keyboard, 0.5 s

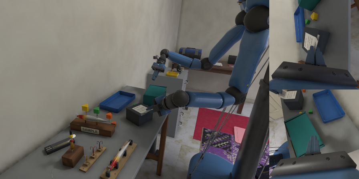R 162 417 1262, -39 76 -52, -82 -3 57, 0. L 102 466 849, -54 61 58, 42 79 -45, 7. Base. Camera 1402, 1 38 93, 100 -4 0

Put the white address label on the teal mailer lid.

L> r5 w1 x7
